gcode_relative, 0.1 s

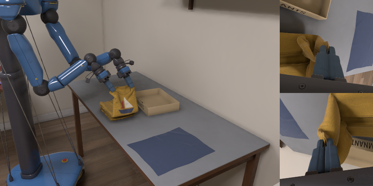R 544 -79 1006, 58 -8 -81, -46 79 -40, 5. L 652 -2 1006, 48 -22 -85, 47 -75 46, 4. Base. Camera 805 -1436 1553, -6 92 -38, 100 7 1

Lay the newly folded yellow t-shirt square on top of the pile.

T1 G91 G1 X-5.7 Y8.2 Z-5.1 A-1.0 B0.4 C-0.3 S6.8
T2 G91 G1 X-5.3 Y8.1 Z-5.1 A-0.4 B0.4 C-0.2 S1.3
